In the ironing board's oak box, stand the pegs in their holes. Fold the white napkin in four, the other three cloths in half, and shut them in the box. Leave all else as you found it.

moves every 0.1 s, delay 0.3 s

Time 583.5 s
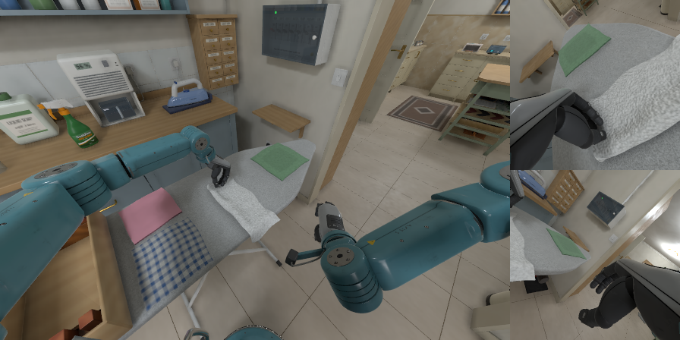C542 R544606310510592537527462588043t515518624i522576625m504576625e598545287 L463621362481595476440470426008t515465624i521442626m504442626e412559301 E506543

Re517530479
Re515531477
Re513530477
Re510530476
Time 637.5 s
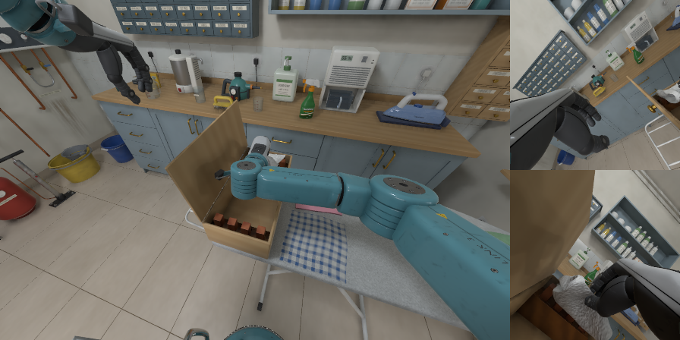C542 R505587361518579559524439575000t517541623i521556625m504556625e561562294 L436528345502598521491521403030t515476624i521431626m504431626e380526280 E506543

R497515489499500500500e497506498
R498512492
R498508495
hold
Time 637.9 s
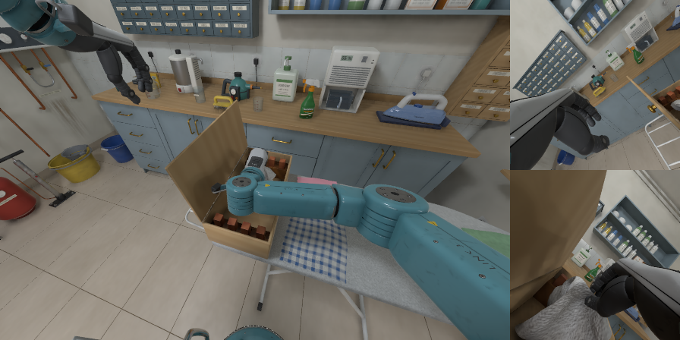C542 R503594355518580558523439576000t517541623i521556625m504556625e560566292 L436528345502598521491521403030t515476624i521431626m504431626e381526280 E506543

hold
hold
hold
R500500500
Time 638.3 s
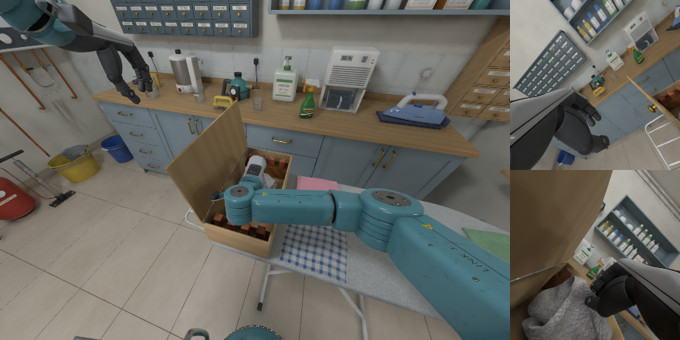C542 R502597353518580558524440576000t517541623i521556625m504556625e560567292 L436528345502598521491521403030t515476624i521431626m504431626e380526280 E506543

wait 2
R500501497499500500500
R499501494498500501500
R498502490496500502500
R497504486494500502500
R497506483493500502500
